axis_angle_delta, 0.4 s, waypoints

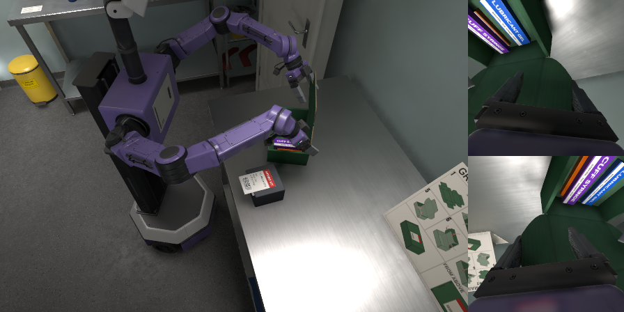R 693 -120 1054, 55 31 -78, -49 87 0, 86. L 693 139 1054, 54 -31 -78, 50 87 0, 86. Base. Camera 567 -845 1891, -12 60 -80, 99 16 -2

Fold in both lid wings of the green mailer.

right position: -3.3 1.8 0.1; rotation: -0.56 0.40 0.73 0.2; gripper: 8.5
left position: -3.2 -1.9 0.1; rotation: -0.87 0.46 0.15 0.2; gripper: 8.5
